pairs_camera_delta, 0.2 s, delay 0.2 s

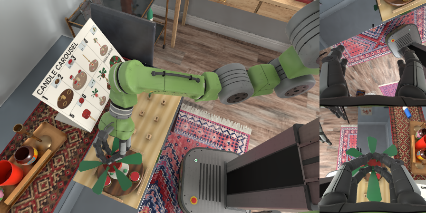R -148 146 588, -29 86 43, -93 -36 10, 0, tips 18 -6 146, 18 6 146, -18 9 146, -18 -8 146. L -52 404 571, -6 43 90, 70 -63 35, 126, tips 18 74 147, 18 -74 147, -18 -74 147, -18 74 147. Base. Camera 894, 4 -44 -90

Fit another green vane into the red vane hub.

R: position x=+0 y=+3 z=+3 rotation rx=-0.1 ry=-0.1 rz=+0.1 thumb thumb_x=+0 thumb_y=+3 thumb_z=-1 index index_x=+0 index_y=-4 index_z=-2 middle middle_x=+0 middle_y=-4 middle_z=-2 ring ring_x=+0 ring_y=+4 ring_z=-2 | L: position x=+0 y=+0 z=+0 | base forward=+0 left=+0 turn_left=+0.0
